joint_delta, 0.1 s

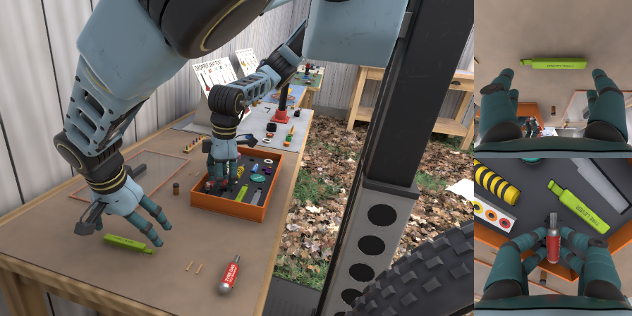R joints 33 2 -86 86 -147 87 134, 276 82 37, 1 0 -100, -64 77 0, 16, tips 18 -16 131, 19 17 131, -19 17 131, -19 -16 131. L joints 46 74 -90 95 -82 41 13, 362 331 44, 3 -36 -93, 100 7 0, 112, tips 19 66 131, 19 -66 131, -19 -66 131, -19 66 131. Torso joints 802. Base. Camera 36 707 422, 28 -86 -42, -94 -34 8

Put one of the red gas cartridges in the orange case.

R534498474528534512385485t500508497i500487495m500487495r500512495 L500500500501500500500500t500500500i500501500m500501500r500500500 B500500500
